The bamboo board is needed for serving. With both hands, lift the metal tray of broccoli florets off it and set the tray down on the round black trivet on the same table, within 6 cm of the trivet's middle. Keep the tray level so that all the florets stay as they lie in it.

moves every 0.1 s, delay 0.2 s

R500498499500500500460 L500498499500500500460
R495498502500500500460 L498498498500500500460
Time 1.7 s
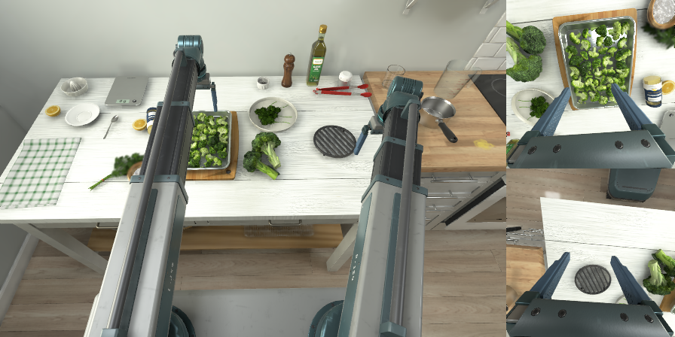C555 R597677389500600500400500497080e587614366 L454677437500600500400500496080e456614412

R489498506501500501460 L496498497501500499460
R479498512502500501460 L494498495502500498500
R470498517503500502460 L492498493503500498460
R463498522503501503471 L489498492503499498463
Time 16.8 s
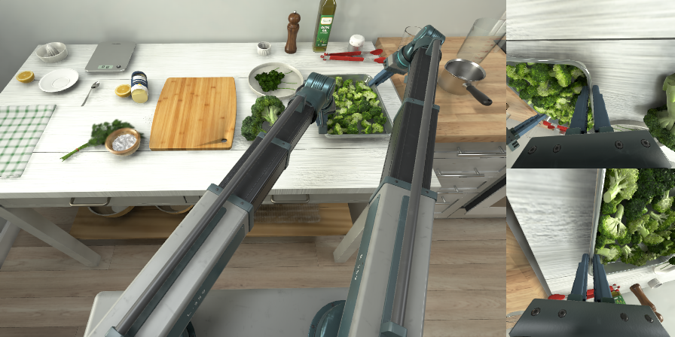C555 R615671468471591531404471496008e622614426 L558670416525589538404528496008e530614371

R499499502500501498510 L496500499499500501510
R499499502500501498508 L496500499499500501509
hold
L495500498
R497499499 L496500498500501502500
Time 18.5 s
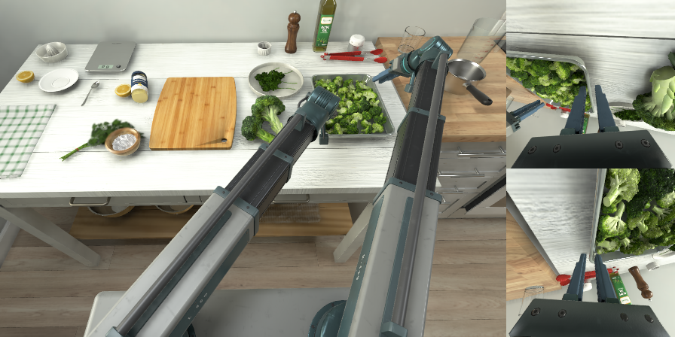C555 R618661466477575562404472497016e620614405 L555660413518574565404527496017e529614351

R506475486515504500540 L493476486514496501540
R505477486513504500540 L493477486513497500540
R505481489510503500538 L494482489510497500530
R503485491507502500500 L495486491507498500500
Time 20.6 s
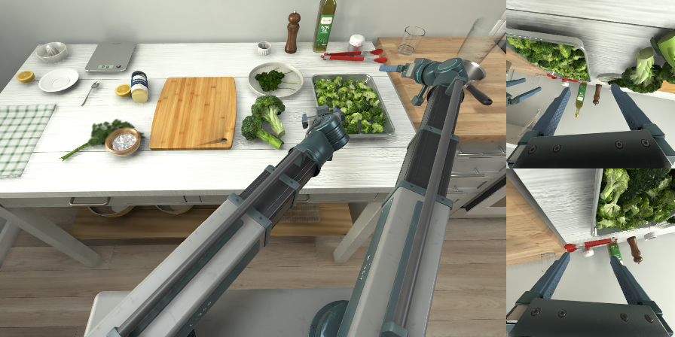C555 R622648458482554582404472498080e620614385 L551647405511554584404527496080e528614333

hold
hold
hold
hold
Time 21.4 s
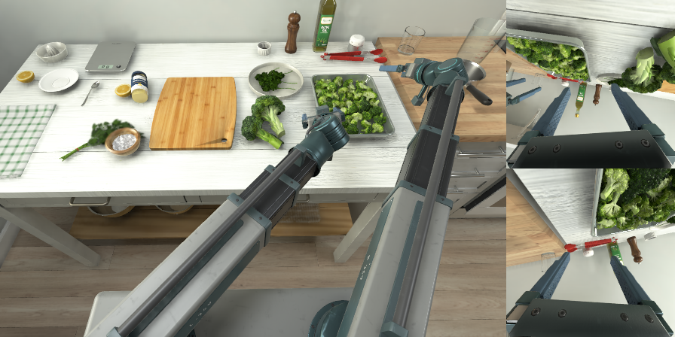C555 R622648458482554582404472498080e620614385 L551647405511554584404527496080e528614333

done
